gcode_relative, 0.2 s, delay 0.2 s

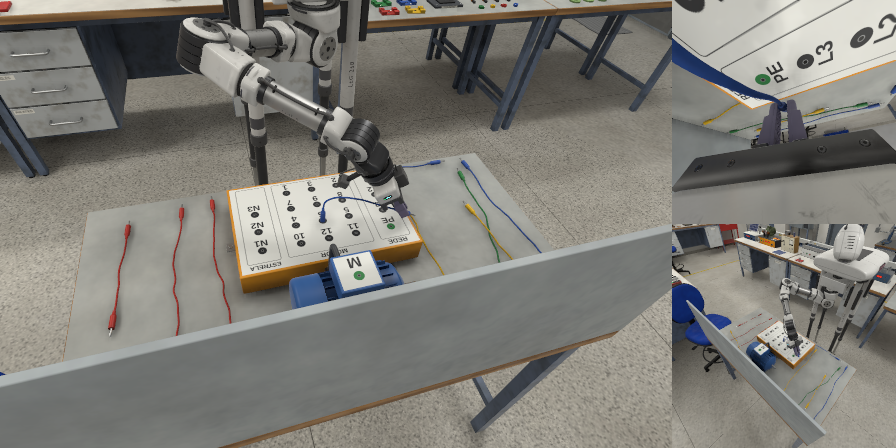R 714 90 99, 13 51 -85, -97 22 -1, 11. Base. Camera 1271 -270 746, -63 23 -74, 29 96 5

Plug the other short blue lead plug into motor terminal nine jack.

G91 G1 X-3.2 Y-14.0 Z8.3 A-4.1 B0.1 C11.2 S0.0
